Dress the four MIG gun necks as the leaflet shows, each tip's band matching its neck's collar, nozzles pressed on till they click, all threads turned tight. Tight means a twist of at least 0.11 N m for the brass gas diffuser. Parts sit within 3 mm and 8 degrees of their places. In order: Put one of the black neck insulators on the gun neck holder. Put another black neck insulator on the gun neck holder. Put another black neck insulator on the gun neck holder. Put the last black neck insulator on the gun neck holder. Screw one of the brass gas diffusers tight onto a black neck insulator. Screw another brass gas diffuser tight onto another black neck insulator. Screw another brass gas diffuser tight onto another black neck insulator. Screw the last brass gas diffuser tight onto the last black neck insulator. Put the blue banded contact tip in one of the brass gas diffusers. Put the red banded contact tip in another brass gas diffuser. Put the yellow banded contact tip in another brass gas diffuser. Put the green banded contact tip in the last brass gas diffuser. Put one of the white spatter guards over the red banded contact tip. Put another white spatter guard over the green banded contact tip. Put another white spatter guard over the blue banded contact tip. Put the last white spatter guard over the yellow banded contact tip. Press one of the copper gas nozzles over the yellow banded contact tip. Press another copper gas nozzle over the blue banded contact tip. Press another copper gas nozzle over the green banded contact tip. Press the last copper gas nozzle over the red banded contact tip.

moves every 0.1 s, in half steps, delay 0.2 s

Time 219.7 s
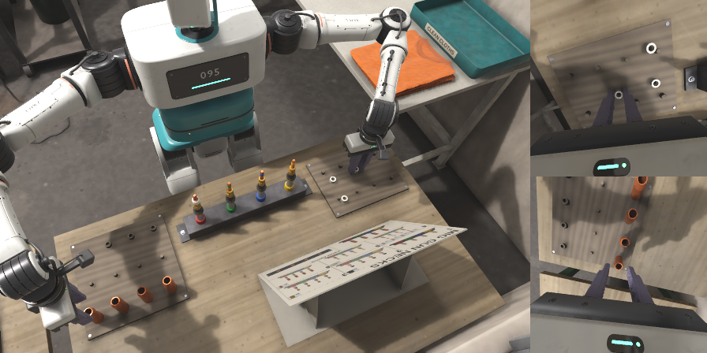C558 R402720295500600500550500413042e361656358 L574743408500600500404500470017e591667480

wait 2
L500486500
L500468500
L500446500
L500428500
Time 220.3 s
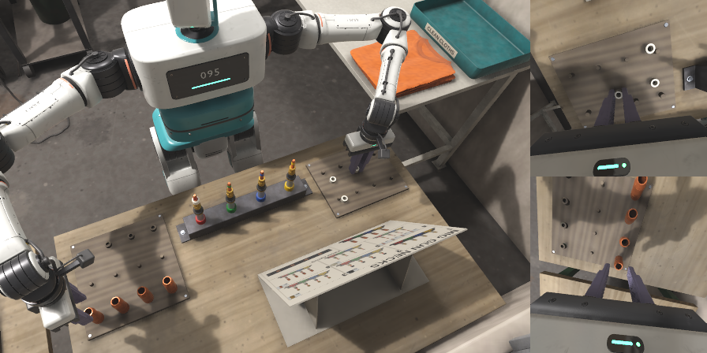C558 R402720295500600500550500413042e361656358 L574741408500600500404500470017e591666480

L497410499
Re502500499 L493398499e503478488
L481396491
L466402485
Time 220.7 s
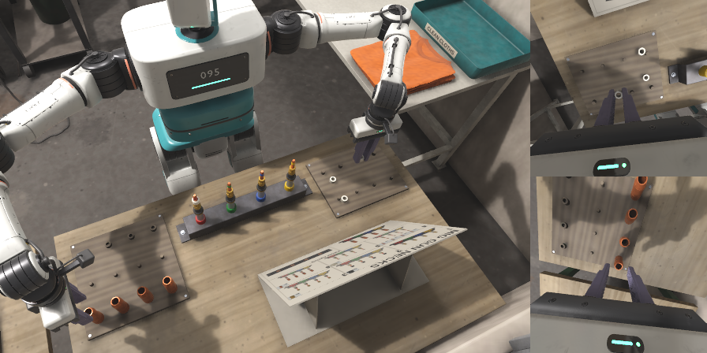C558 R402720295500600500550500413042e361656358 L574724407500600499404500470017e591664481

L445418477
L424434469
L410454462e496466416
L404470458
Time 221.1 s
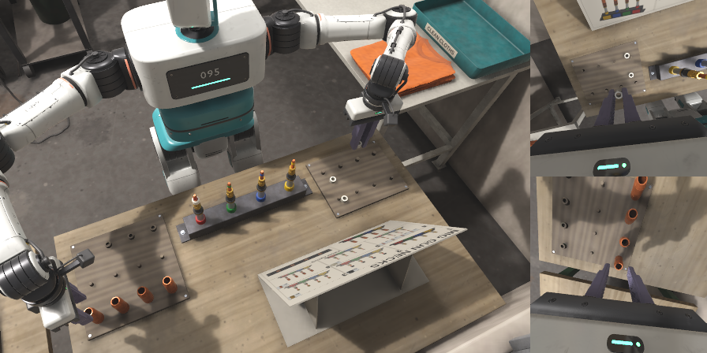C558 R402720295500600500550500413042e361656358 L565704404500600500405500470017e592659472

L401480457
L398484456
L399486458
L401484457e460468408
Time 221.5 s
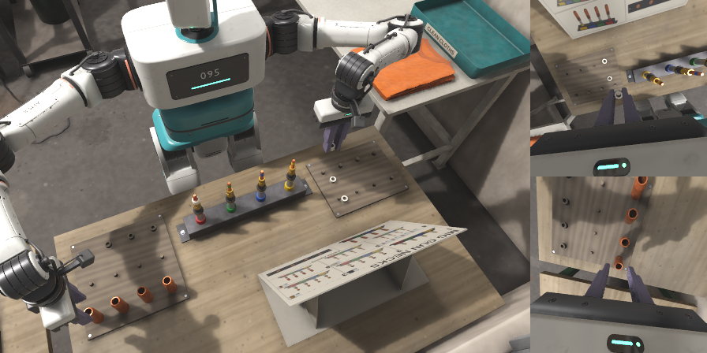C558 R402720295500600500550500413042e361656358 L544697395501600500405501470017e590652453

L401484457e453466412
L399484458e445470413
L399486458e437474417
L400484456e431474422
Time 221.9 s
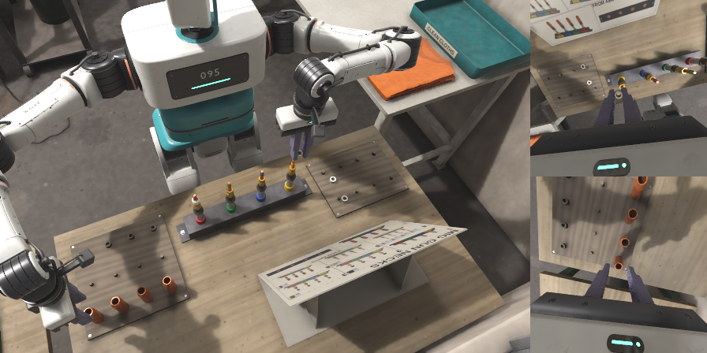C558 R402720295500600500550500413042e361656358 L522694386501600500405501470017e581646432

L401484457e425474429
L402486459e422478435
L407492461e423484443
L414498462e428488454
